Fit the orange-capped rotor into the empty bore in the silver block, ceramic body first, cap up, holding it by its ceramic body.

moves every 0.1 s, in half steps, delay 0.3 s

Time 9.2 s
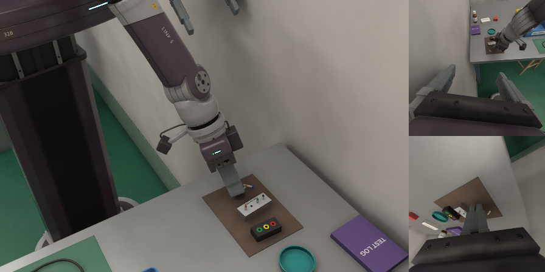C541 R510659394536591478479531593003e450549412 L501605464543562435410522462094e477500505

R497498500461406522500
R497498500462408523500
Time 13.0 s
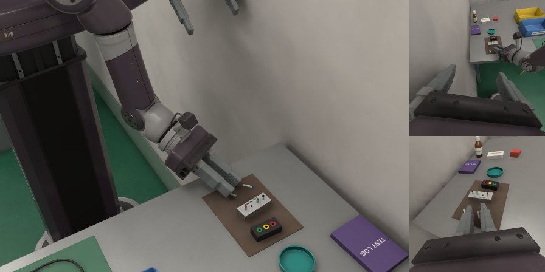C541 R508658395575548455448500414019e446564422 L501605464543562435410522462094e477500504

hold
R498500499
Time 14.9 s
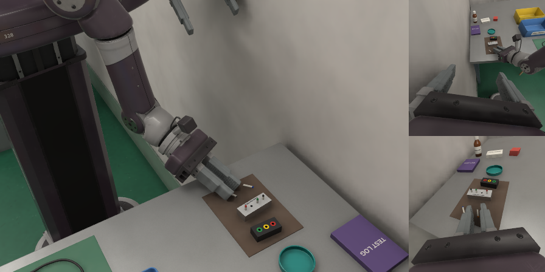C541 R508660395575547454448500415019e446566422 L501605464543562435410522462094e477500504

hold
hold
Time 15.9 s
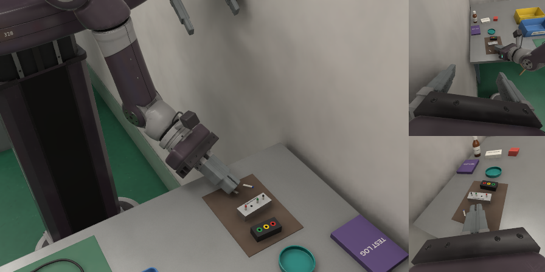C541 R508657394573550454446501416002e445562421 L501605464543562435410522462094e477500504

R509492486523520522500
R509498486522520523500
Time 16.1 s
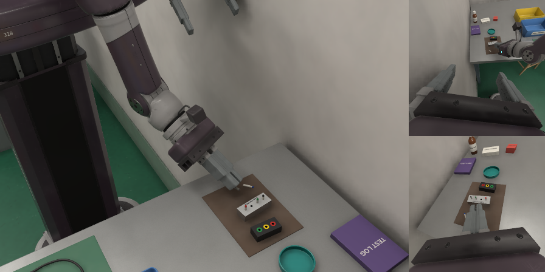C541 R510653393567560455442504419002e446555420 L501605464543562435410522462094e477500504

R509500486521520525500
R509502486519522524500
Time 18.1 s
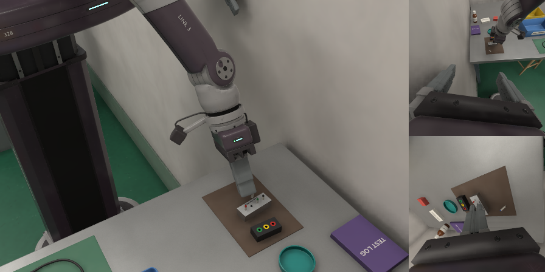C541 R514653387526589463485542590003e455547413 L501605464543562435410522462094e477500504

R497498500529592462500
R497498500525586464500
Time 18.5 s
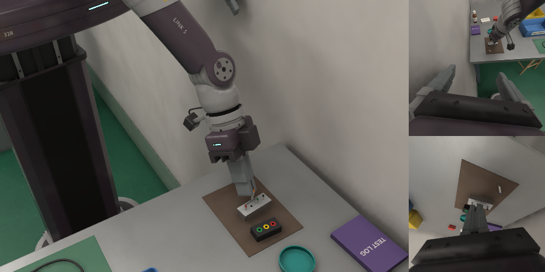C541 R514653387526589463556517581003e453550414 L501605464543562435410522462094e477500504

hold
R497500500500500500500
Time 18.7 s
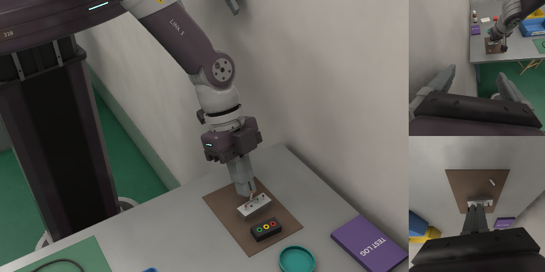C541 R514653387526589463578503562003e451551414 L501605464543562435410522462094e477500504

hold
hold
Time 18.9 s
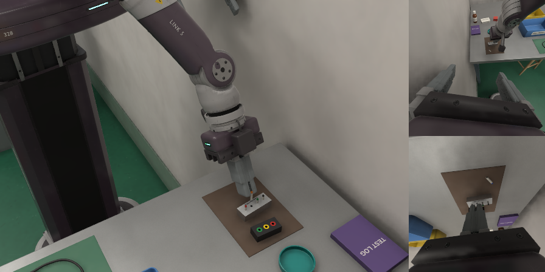C541 R514653387526589463581501559003e451551414 L501605464543562435410522462094e477500504

R497502500
R497504500
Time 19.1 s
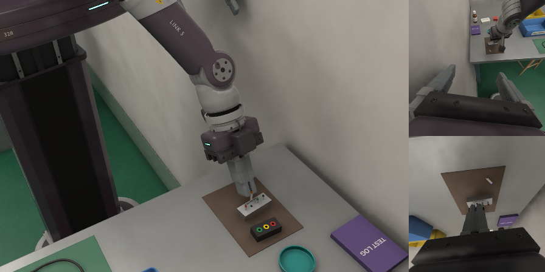C541 R514653387526589463581501559003e451552414 L501605464543562435410522462094e477500504

R500510500500498497500
R500514500
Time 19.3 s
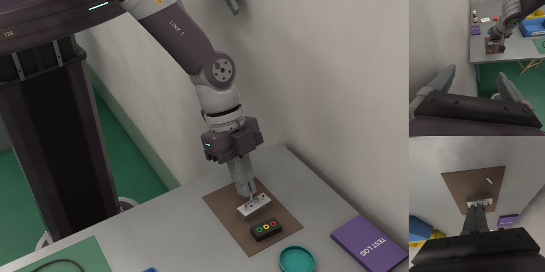C541 R514653387526589463581501559003e451552414 L501605464543562435410522462094e477500504

R498514499
R498510499
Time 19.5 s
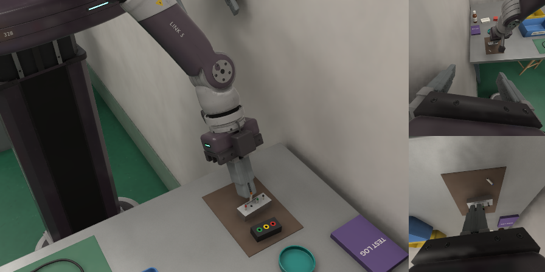C541 R514654387526589463581501559003e451552414 L501605464543562435410522462094e477500504

R497506500
R499502502
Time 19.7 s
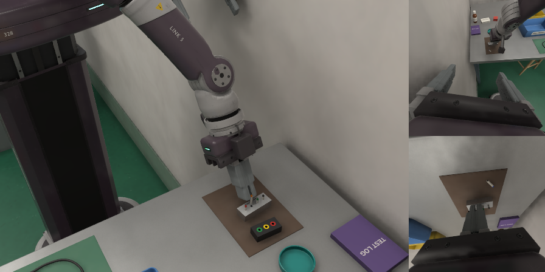C541 R514655387527589463580500559003e451554414 L501605464543562435410522462094e477500504

hold
hold
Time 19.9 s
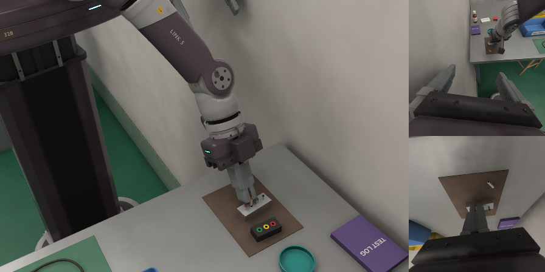C541 R514657387527589463580500560003e451555414 L501605464543562435410522462094e477500504

hold
hold
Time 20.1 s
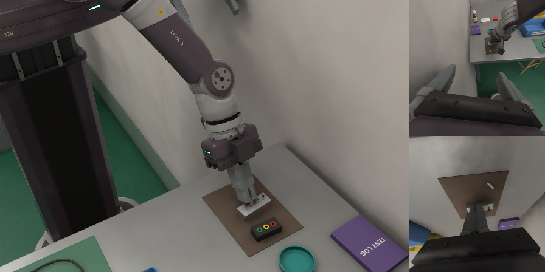C541 R515657387527589463580500560003e451555414 L501605464543562435410522462094e477500504

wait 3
R498500499
R497502497
R496502499
R497502500
R497502500
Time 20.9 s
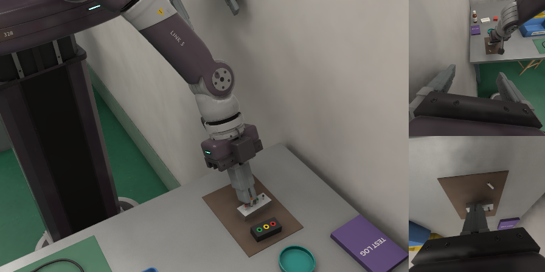C541 R515657387527589463580500560003e451556414 L501605464543562435410522462094e477500504

R497502500
hold
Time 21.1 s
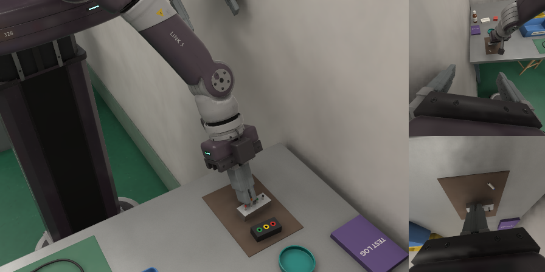C541 R514658387527589463580500560003e451556414 L501605464543562435410522462094e477500504

hold
hold
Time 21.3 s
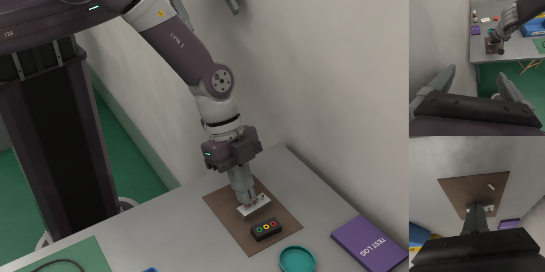C541 R514658387527589463580500560003e451556414 L501605464543562435410522462094e477500504

R499498502500510500500
R499498502500520500500
R502498501499524502500
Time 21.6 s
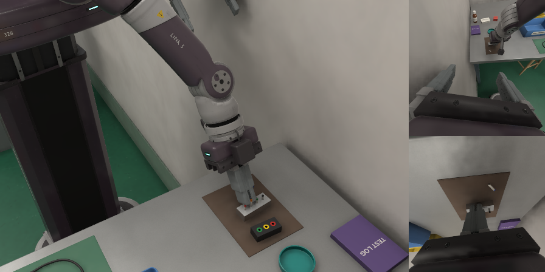C541 R514658387527589463580500560003e451557414 L501605464543562435410522462094e477500504

R500500503497524503500
R500498503496524505500
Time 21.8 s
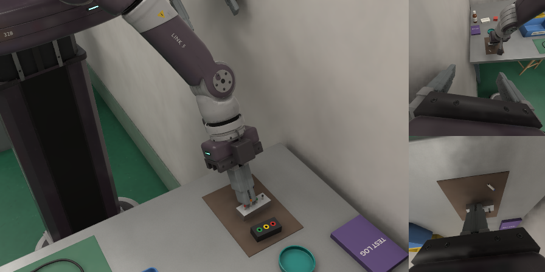C541 R514658387525589462583500556003e451557414 L501605464543562435410522462094e477500504

R500498500498524506500
R500498500499516504500
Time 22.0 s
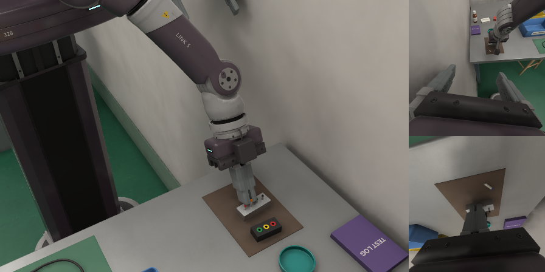C541 R515658387521589459588501548003e452559415 L501605464543562435410522462094e477500504

hold
hold
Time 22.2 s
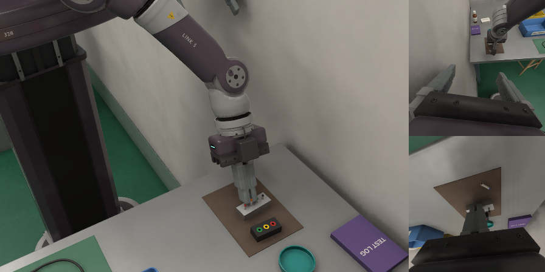C541 R515658387515589457592504539003e453561416 L501605464543562435410522462094e477500504

hold
hold
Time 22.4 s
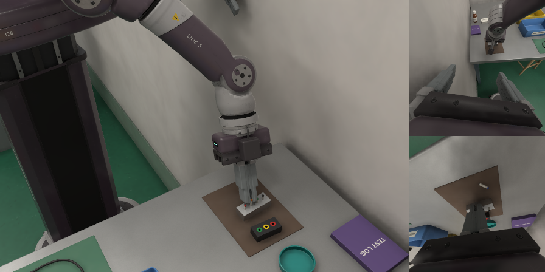C541 R515658387512589456593505535003e454563417 L501605464543562435410522462094e477500504

R497500500500500500510
R497500500500500500505
hold
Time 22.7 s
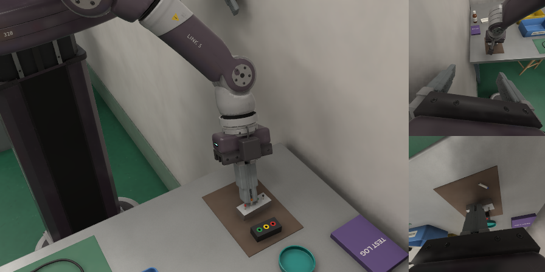C541 R515658387512589456594505535003e454563417 L501605464543562435410522462094e477500504

hold
hold
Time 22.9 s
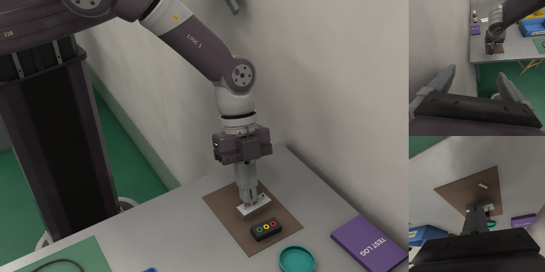C541 R515658387512589455594505535012e454563417 L501605464543562435410522462094e477500504

hold
hold
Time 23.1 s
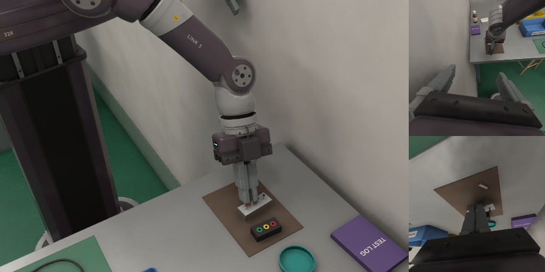C541 R515658387512589456594505535005e454563417 L501605464543562435410522462094e477500504

R497494500
R497492500
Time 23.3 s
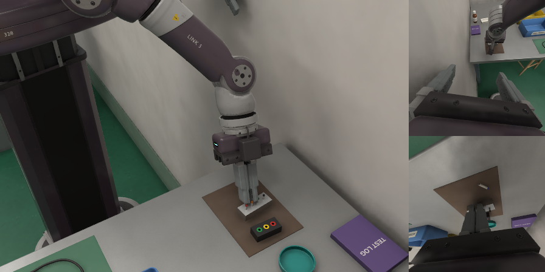C541 R515658387512589456594505535005e454563417 L501605464543562435410522462094e477500504

R499488502
R497488503
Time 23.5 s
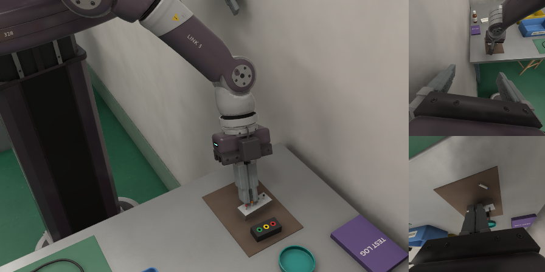C541 R515658387512589456594505535005e454563417 L501605464543562435410522462094e477500504

R496492502
R497496500
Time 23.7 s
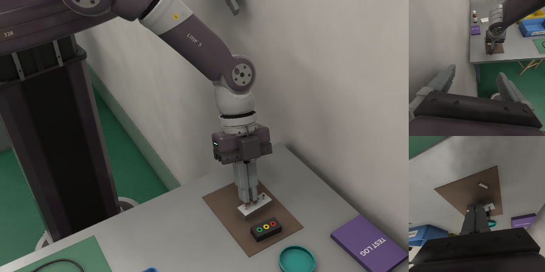C541 R515658387512589456594505535005e454562417 L501605464543562435410522462094e477500504

hold
hold
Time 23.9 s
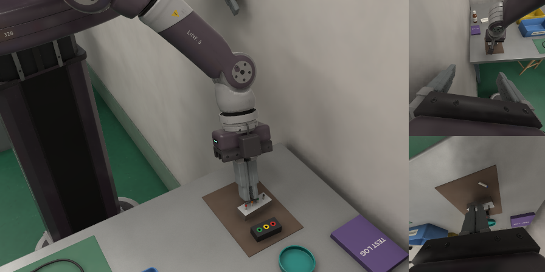C541 R515657388512589456594505535005e454561417 L501605464543562435410522462094e477500504

hold
R496490505
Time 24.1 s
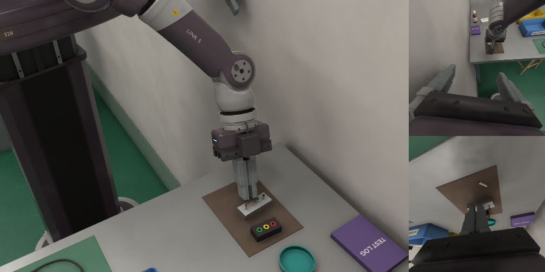C541 R515656388512589456594505535005e454561417 L501605464543562435410522462094e477500504

R494482511
R489468519
R484458528
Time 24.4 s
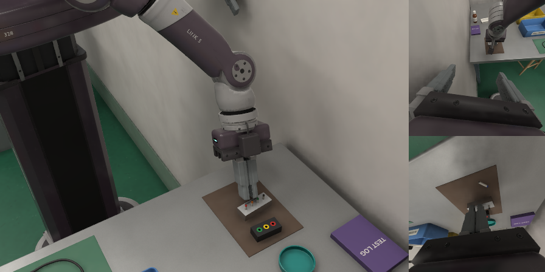C541 R515656388512589456594505535005e454561417 L501605464543562435410522462094e477500504

R484452531
R486454530
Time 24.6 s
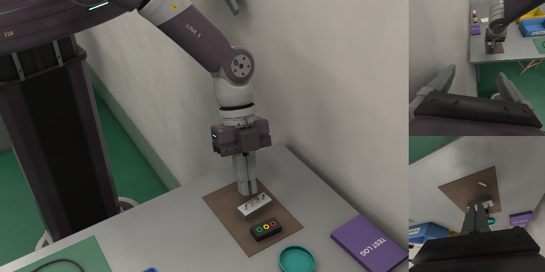C541 R514654389512589456594505535005e454559418 L501605464543562435410522462094e477500504

R488464521
R490476515500500500540
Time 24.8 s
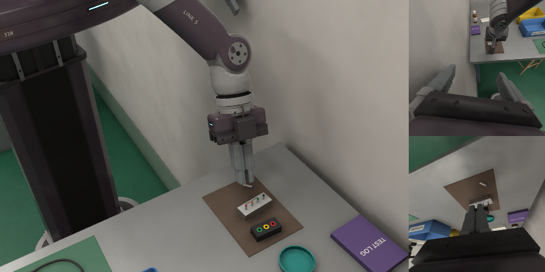C541 R513649393512589456593505535005e453554419 L501605464543562435410522462094e477500504

R494488508500500500540
R497494500499500502537
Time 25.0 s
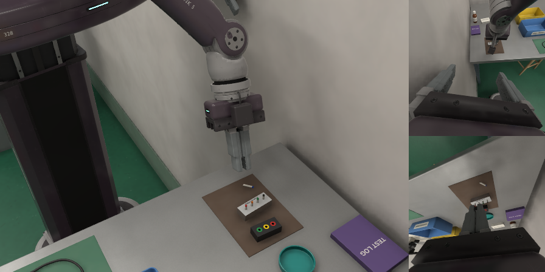C541 R512645396512589456593505535005e452549421 L501605464543562435410522462094e477500504

R498498499
hold
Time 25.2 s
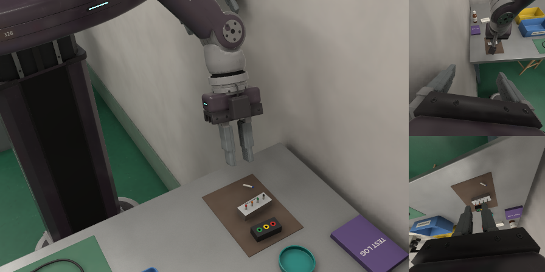C541 R511643397513589456593504535038e451546422 L501605464543562435410522462094e477500504

hold
hold
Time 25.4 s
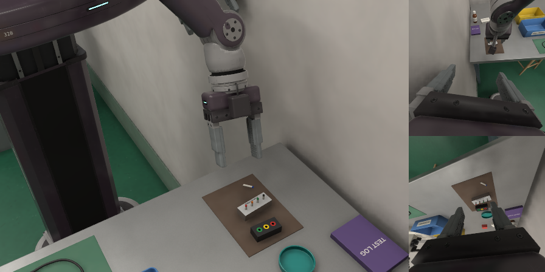C541 R511642397512589455593505535060e451546422 L501605464543562435410522462094e477500504

hold
hold
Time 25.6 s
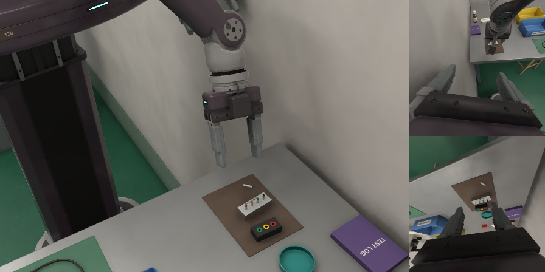C541 R511643397512589455593505535060e452546422 L501605464543562435410522462094e477500504

hold
hold
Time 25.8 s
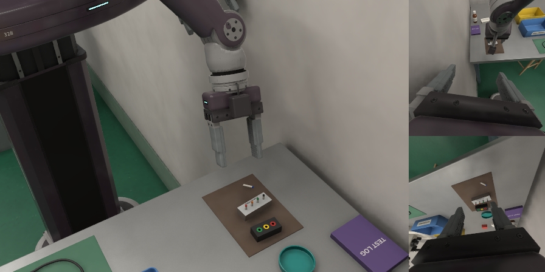C541 R511642397512589455593505535060e452546422 L501605464543562435410522462094e477500504

hold
hold
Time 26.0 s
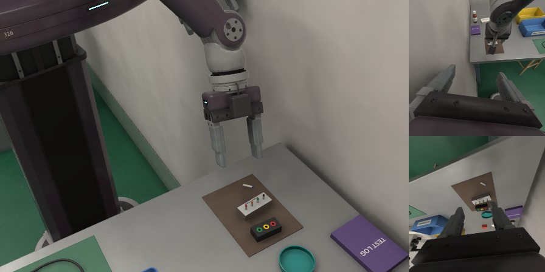C541 R511642397512589455593505535060e452546422 L501605464543562435410522462094e477500504

hold
hold
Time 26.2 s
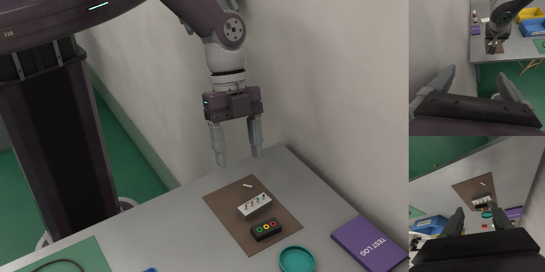C541 R511642397512589455593505535060e452546422 L501605464543562435410522462094e477500504

done
